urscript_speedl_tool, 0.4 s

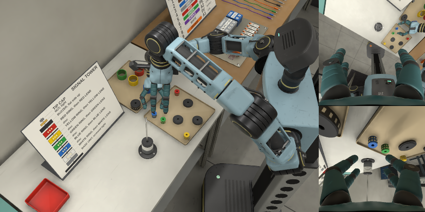R -26 1245 903, 0 76 -65, 100 0 0, 59, tips 18 -38 131, 19 38 131, -19 37 131, -19 -38 131. L 7 816 644, 0 100 0, 9 0 100, 112, tips 19 66 131, 19 -66 131, -19 -66 131, -19 66 131. Base. Camera 1331, 0 81 59, 100 0 0

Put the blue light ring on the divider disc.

speedl(in_tool([0.005, 0.000, -0.002, -0.01, 0.01, -0.01]), a=5) # right
rq_move(121) # right
set_thumb([0.000, 0.000, 0.000]) # right
set_index([0.000, 0.000, 0.000]) # right
set_middle([0.000, 0.000, 0.000]) # right
set_ring([0.000, 0.000, 0.000]) # right
speedl(in_tool([0.000, 0.000, 0.000, 0.00, 0.00, 0.00]), a=5) # left
rq_move(0) # left
set_thumb([0.000, 0.000, 0.000]) # left
set_index([0.000, 0.000, 0.000]) # left
set_middle([0.000, 0.000, 0.000]) # left
set_ring([0.000, 0.000, 0.000]) # left
set_base([0.000, 0.000, 0.000])
